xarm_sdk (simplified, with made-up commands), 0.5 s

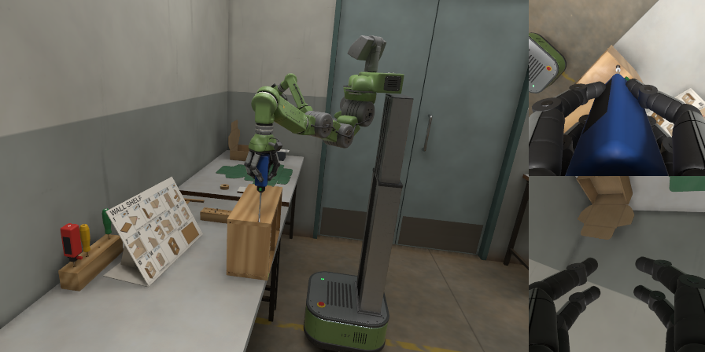R 640 -591 538, 67 -47 -58, 30 88 -36, 40, tips 19 -28 146, 18 28 147, -18 28 147, -18 -28 147. L 411 698 399, 1 -1 -100, 69 72 1, 19, tips 23 16 144, 18 -19 145, -18 -14 144, -18 16 144. Base. Camera 203 1793 755, 17 -94 -30, -98 -19 5
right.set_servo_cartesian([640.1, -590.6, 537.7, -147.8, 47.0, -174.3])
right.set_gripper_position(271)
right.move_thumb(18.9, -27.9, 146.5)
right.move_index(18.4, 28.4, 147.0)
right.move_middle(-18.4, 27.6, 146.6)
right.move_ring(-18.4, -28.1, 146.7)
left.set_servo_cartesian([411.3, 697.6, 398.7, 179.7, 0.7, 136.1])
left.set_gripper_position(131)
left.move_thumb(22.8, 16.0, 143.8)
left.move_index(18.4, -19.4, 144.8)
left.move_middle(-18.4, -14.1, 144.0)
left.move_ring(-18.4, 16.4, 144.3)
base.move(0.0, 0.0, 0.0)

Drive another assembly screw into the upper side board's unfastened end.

right.set_servo_cartesian([640.7, -589.7, 538.0, -147.6, 47.0, -174.1])
left.set_servo_cartesian([411.2, 693.6, 387.6, 180.4, 0.8, 135.7])
left.set_gripper_position(32)
left.move_thumb(19.3, -14.8, 125.9)
left.move_index(15.4, 27.6, 113.8)
left.move_middle(-20.4, 28.7, 108.2)
left.move_ring(-21.4, -27.7, 114.4)
base.move(-0.1, 0.1, 0.0)
